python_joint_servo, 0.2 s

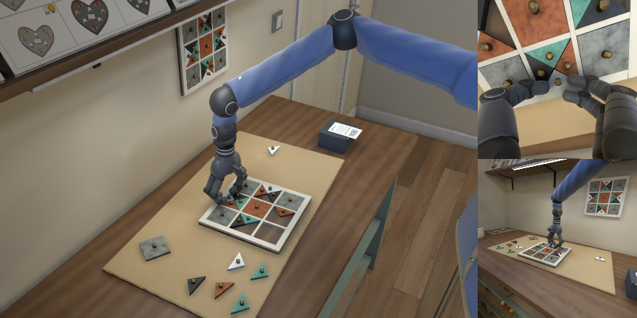R joints 94 41 -114 89 -69 4 79, 821 -310 31, -2 2 -100, 52 86 1, 24, tips 0 -24 158, 15 24 160, -15 20 160. Torso joints 775. Base. Camera 444 764 1004, 24 -77 -58, -96 -29 -1
arm.servo_j([1.636, 0.709, -1.983, 1.554, -1.197, 0.076, 1.387])
arm.gripper.move(0.024)
arm.move_thumb(0.000, -0.024, 0.158)
arm.move_index(0.015, 0.024, 0.160)
arm.move_middle(-0.015, 0.020, 0.160)
torso.move(0.775)
base.move(0.000, 0.000, 0.000)

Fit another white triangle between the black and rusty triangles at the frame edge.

arm.servo_j([1.640, 0.711, -1.981, 1.557, -1.201, 0.077, 1.388])
arm.gripper.move(0.012)
arm.move_thumb(0.000, -0.016, 0.155)
arm.move_index(0.015, 0.019, 0.158)
arm.move_middle(-0.015, 0.014, 0.158)
